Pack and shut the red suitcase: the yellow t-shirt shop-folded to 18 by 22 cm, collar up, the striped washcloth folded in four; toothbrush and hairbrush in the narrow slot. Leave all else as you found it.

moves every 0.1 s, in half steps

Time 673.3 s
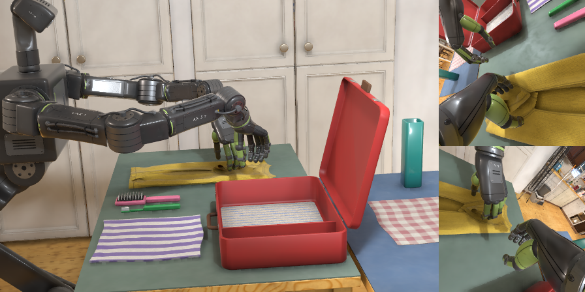C517 R511655713500600500552500585036t515521624i521572625m504573625r487572622l472575609e435614655 L493667750499598518453484587070t515496624i521411625m504411625r487410621l472408608e431622816

L494498509
L490498519
L489500524
L487500524
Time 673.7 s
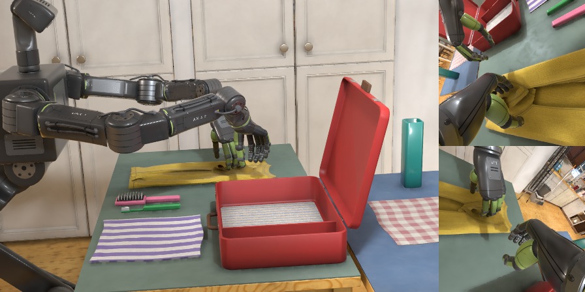C517 R511655713500600500552500585036t515521624i521572625m504573625r487572622l472575609e435614655 L492667753499598518453484587070t515496624i521411625m504411625r487410621l472408608e430623820

L490498522
L490498520
L490498522
L488498522
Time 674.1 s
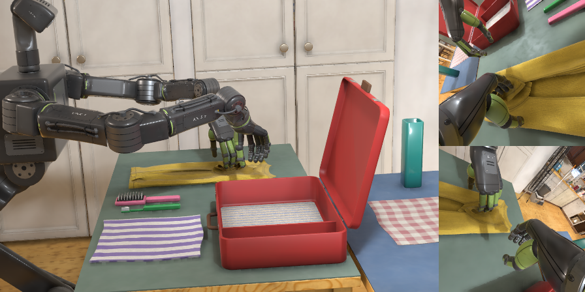C517 R511655713500600500552500585036t515521624i521572625m504573625r487572622l472575609e435614655 L490667758499598517453484587070t515496624i521411625m504411625r487410621l472408608e428624824

L490498522
L490498522
L490498522
L490498522
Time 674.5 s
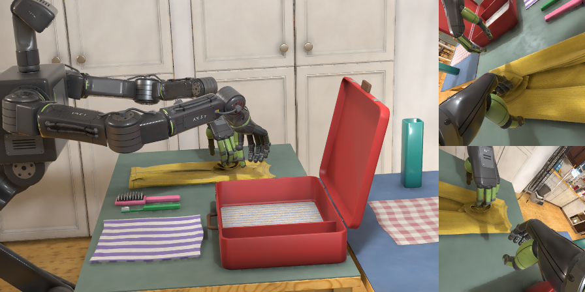C517 R511655713500600500552500585036t515521624i521572625m504573625r487572622l472575609e435614655 L488667763499598517453484587070t515496624i521411625m504411625r487410621l472408608e426624829

L490498522
L490498520
L490498519
L490498519e493494517
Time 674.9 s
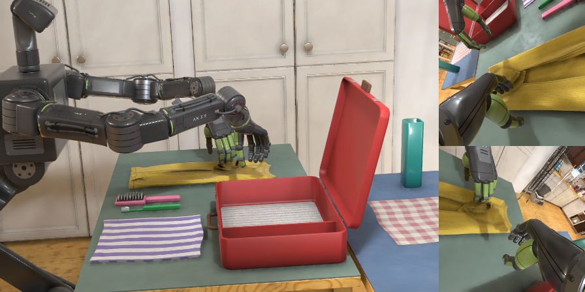C517 R511655713500600500552500585036t515521624i521572625m504573625r487572622l472575609e435614655 L486667767499598517453484587070t515496624i521411625m504411625r487410621l472408608e424625833

L490498520
L492496521
L490498519
L490498520
